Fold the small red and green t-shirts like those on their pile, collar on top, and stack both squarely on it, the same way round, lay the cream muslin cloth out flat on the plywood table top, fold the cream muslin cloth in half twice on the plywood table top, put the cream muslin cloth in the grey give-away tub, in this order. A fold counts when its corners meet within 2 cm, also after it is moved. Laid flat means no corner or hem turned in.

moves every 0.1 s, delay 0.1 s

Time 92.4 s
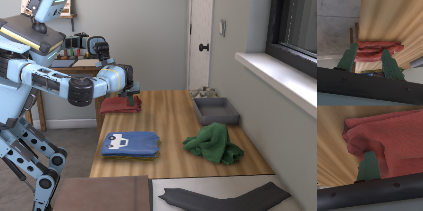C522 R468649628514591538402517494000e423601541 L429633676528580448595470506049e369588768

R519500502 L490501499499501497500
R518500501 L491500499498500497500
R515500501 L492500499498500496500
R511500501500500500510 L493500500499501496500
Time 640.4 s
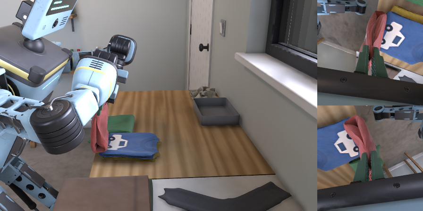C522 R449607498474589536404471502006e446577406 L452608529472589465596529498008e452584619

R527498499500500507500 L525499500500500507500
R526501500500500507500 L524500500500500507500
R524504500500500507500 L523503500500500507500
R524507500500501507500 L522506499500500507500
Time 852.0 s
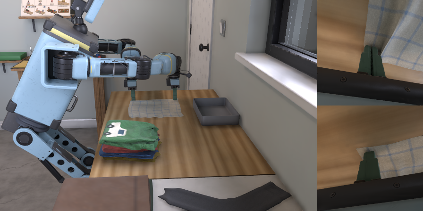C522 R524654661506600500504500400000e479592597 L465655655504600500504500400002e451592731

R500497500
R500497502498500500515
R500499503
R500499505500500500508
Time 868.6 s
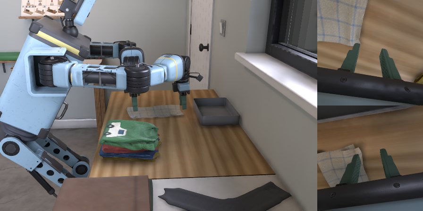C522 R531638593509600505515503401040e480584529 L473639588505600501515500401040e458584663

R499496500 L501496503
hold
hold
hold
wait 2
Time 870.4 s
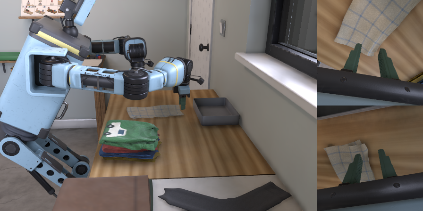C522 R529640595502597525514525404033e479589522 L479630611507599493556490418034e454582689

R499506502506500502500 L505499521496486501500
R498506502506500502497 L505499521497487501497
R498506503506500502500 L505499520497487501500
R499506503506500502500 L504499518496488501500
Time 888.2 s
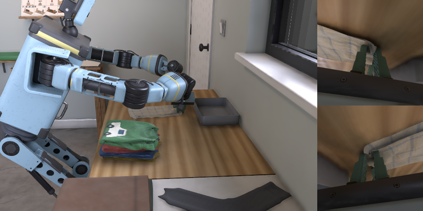C522 R529653612495586550400498494015e478600529 L525655629505586449599502513015e452602687

L497505500
R497505499499500501496 L497505500501500500497
R497505500 L497505500
R497505500500500501497 L498505501501500500497
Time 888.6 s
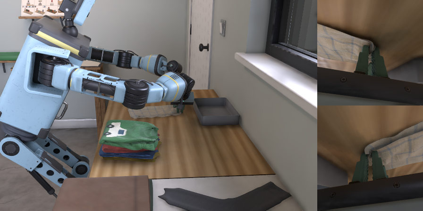C522 R528653612495586550400498494009e478600529 L524655628505586450599502513008e451603688

R497505500 L498505501
hold
R498505499499499500495 L499505501
hold
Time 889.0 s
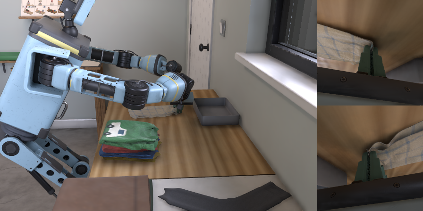C522 R527653612495586550400498494002e478600528 L523655628505586450599502513003e451603689

R499505500
hold
L499505500
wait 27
R500506500
hold
R499505500
hold
hold
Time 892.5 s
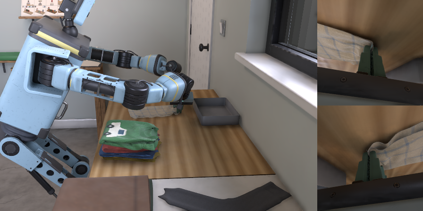C522 R527653612495586550400498493002e478600528 L523655628505586450599502513003e451603689

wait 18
R499503500499498500500 L500502501
R498500499499496500500 L500499502501499500500
R498496499499495499500 L501495502
R497492499500494499500 L501491502501499499500
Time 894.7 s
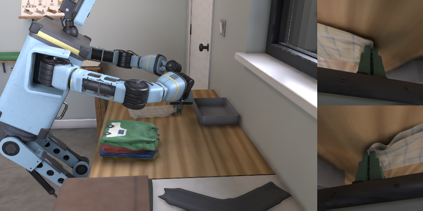C522 R526653612493587549401499489002e478600528 L523654629505587451599502514003e451602690

R497489498500496499500 L500489500500499499500
R498489498500498499500 L499490500500499499500
R498489498500499499500 L498490500500499498500
R497490498500499499500 L497489501501499498500
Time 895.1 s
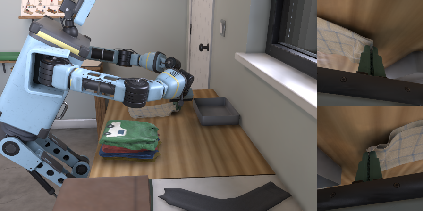C522 R525648611493587549401500485002e478598527 L523649629508587451599499515003e451601692

R497490498500500498500 L496490501
R498490499 L495491500
R498492498500499499500 L496492501500499499500
R498494498 L497493501
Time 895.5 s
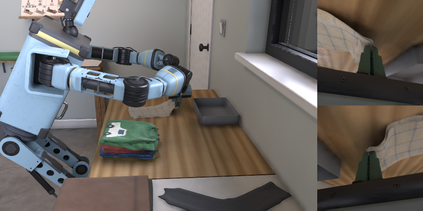C522 R524644611494587549401502484002e478596524 L521645629510587451599498517003e450599695

R499497499
L499499501
R500500500
hold
hold
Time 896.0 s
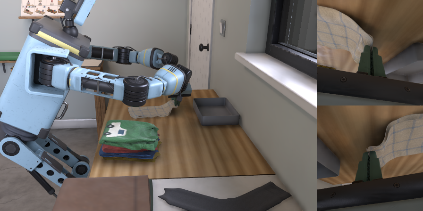C522 R524643610494587549401502484002e478595524 L521644629510587451599498517003e449599696

R498496499 L497497500
R495493499500500499500 L495493499501500499500
R494490499 L494490499
R494490499500500499500 L493490499500500499500
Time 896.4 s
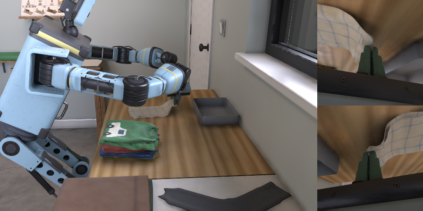C522 R522640610495587549401503484002e478594522 L519641629511587452599496517003e449598698

R493490498501499499500 L492490500500499499500
R492491499 L491491500
R491490499500499499500 L491491499501500499500
R491491498 L490491499
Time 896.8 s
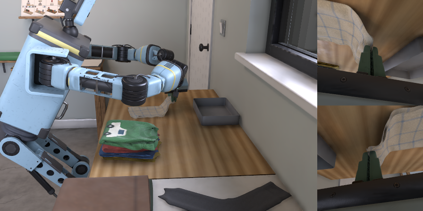C522 R519636610496587550402505483002e478593519 L515637628513587452598495518003e447596701

R490492498500500499500 L489491499500500499500
R489492498500499499500 L489493498500499499500
R488493498500499499500 L488494498500499499500
R488494498501499499500 L487495498501499499500
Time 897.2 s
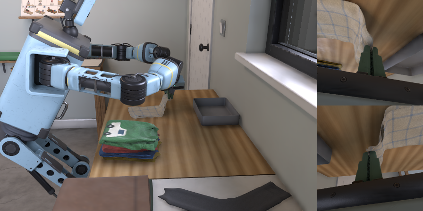C522 R513632609497586550402507482002e477591516 L510633627515586452598493519003e446595705

R487496498501499498500 L486496499501499498500
R486496497 L485496499
R484496497500499499500 L484497498500499499500
R483496497500498498500 L483497498501499498500
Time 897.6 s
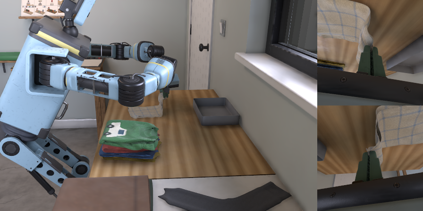C522 R508631609498586551402509481002e476591512 L504632627518586453598491520003e443595709

R483498497 L482498497501499498500
R483498497500499498500 L482499498501499499500
R483499496500499498500 L483500498501499499500
R483500496500498498500e496496489 L483501498500498498500
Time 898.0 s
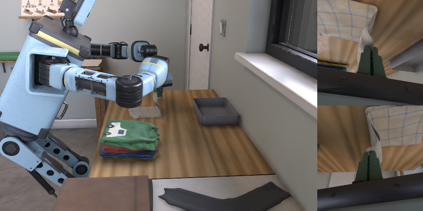C522 R500630607500586551403512479002e474591507 L496631625521586454597488521003e441595713

R483502497 L483502498500498498500
R483503497500499499500 L483504498501499499500
R483505497500499498500 L483505497501499499500
R484506496501499498500 L483506497501499498500
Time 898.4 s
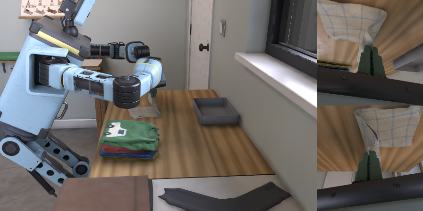C522 R493631606501586552404515477002e472590504 L489633624524586455596485523003e438596716

R484507497501498499500 L484506497501499498500
R485507497500498499500 L485506498501499498500
R486507497500499498500 L485507498
R486507497 L486508498500499499500
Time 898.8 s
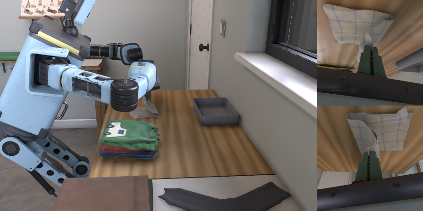C522 R486634605502585552405517476002e471592501 L482635623527585455595482524003e436598717

R486508497500499499500 L487508498500499499500
R488508497500499499500 L487508498501499499500
R489509498 L488510498501499499500e498502502
R489509498500500499500 L488510498
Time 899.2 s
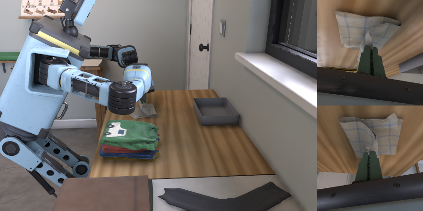C522 R481638604503585553405519475002e469594499 L476639622529585456595481525003e435600718

R490509498500499498500 L490509498500499499500
R491509498 L490510498
R492510498 L492510498501500499500
R492510498500499500500 L492509498
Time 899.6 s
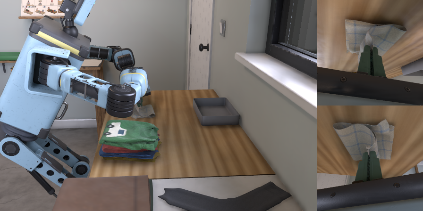C522 R477642603504585553406520474002e468596498 L472643621530585457594479526003e434602719

R494509498 L493509498500499500500
R495509498 L494510499
R495509498500499500500e498501497 L495510499500499500500
R495508499 L496508499
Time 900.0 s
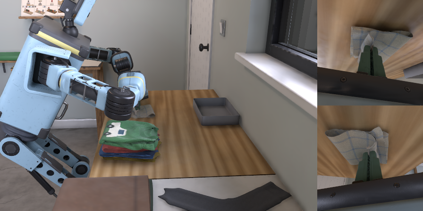C522 R474646602503585553406521472002e467598497 L469648620531585457594479527003e433605718

R498504499 L497504499
R499502500
R500500500
hold
hold
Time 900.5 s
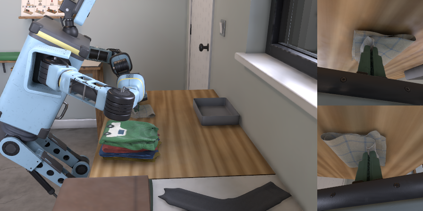C522 R474647602503585553406520472002e467598496 L468648620531585457594479527003e433606718

R502497500500500499500 L502497501
R504493501 L505493501
R506490501 L506490501500500499500
R506490501 L506490501
R506490502501501499500 L506490502
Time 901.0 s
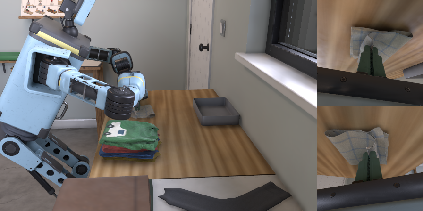C522 R475644603504585553406521473002e467597497 L470645620532585457594479527003e434604718

R507490502 L507489502501501500500
R508490501 L508489502
R509490501 L509489502500501499500
R509489502500501499500 L510489502
